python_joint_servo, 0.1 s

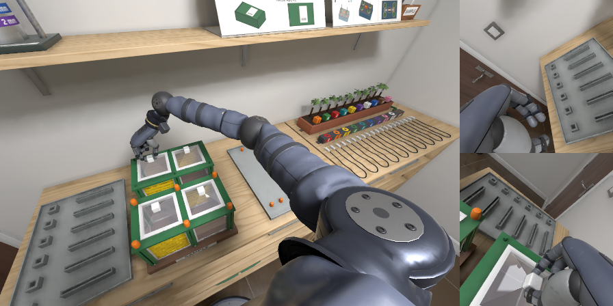R joints 75 25 -68 60 96 -69 -46, 658 -96 237, 0 0 -100, 28 96 0, 7, tips 15 32 124, 16 62 125, 7 45 63, -10 43 55, -22 42 50. L joints 63 96 -49 131 78 -69 40, 420 370 351, 0 0 -100, -100 0 0, 18, tips 15 -30 124, 24 -63 125, 6 -64 126, -10 -40 66, -22 -39 59. Torso joints 837. Base. Head -38 44. Camera 115 -51 693, 57 -45 -69, -62 -78 0
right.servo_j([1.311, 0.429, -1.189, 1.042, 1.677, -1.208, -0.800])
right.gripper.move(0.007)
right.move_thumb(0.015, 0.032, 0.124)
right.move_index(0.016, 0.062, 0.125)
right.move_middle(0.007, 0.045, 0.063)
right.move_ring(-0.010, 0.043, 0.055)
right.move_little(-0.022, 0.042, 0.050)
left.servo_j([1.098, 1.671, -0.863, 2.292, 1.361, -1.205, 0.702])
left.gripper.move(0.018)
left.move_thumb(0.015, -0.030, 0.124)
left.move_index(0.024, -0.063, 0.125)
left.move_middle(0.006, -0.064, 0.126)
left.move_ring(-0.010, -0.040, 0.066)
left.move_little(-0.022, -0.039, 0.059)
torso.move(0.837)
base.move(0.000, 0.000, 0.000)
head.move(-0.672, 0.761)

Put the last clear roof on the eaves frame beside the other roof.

right.servo_j([1.304, 0.428, -1.188, 1.039, 1.674, -1.203, -0.805])
right.gripper.move(0.000)
right.move_thumb(0.020, 0.064, 0.110)
right.move_index(0.022, 0.031, 0.109)
right.move_ring(-0.011, 0.042, 0.056)
left.move_middle(0.006, -0.065, 0.125)
left.move_ring(-0.010, -0.041, 0.065)
left.move_little(-0.021, -0.039, 0.059)
head.move(-0.670, 0.762)
